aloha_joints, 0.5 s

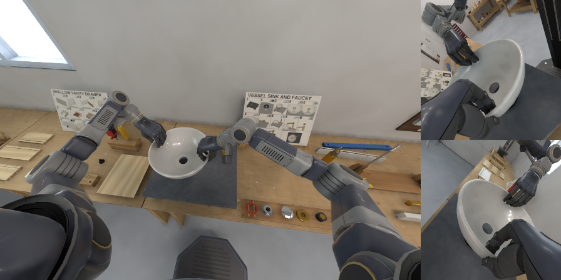R joints 22 63 -80 89 75 -60 -20, 449 72 1015, 1 6 -100, 17 98 6, 3, tips 16 37 124, 21 54 126, 9 55 125, -13 55 121, -28 57 109. L joints 52 70 -70 53 102 -102 -100, 499 319 1013, -2 -7 -100, 22 97 -7, 3, tips 16 -38 124, 21 -56 125, 5 -56 126, -13 -58 121, -26 -60 109. Torso joints 681. Base. Camera 114 12 1539, 64 8 -76, 13 -99 0
[0.901, 1.218, -1.226, 0.923, 1.787, -1.788, -1.750, 0.03, 0.016, -0.038, 0.124, 0.021, -0.056, 0.125, 0.005, -0.056, 0.126, -0.013, -0.058, 0.121, -0.026, -0.060, 0.109, 0.381, 1.092, -1.388, 1.561, 1.313, -1.053, -0.351, 0.03, 0.016, 0.037, 0.124, 0.021, 0.054, 0.126, 0.009, 0.055, 0.125, -0.013, 0.055, 0.121, -0.028, 0.057, 0.109, 0.681, 0.000, 0.000, 0.000]

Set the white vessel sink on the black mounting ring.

[0.909, 1.185, -1.234, 0.922, 1.754, -1.757, -1.772, 0.00, 0.025, -0.089, 0.085, 0.019, -0.023, 0.105, 0.005, -0.037, 0.114, -0.012, -0.050, 0.118, -0.026, -0.059, 0.109, 0.380, 1.054, -1.415, 1.550, 1.267, -1.025, -0.344, 0.00, 0.025, 0.090, 0.083, 0.019, 0.021, 0.105, 0.005, 0.038, 0.116, -0.011, 0.046, 0.118, -0.026, 0.052, 0.108, 0.682, 0.000, 0.000, 0.000]
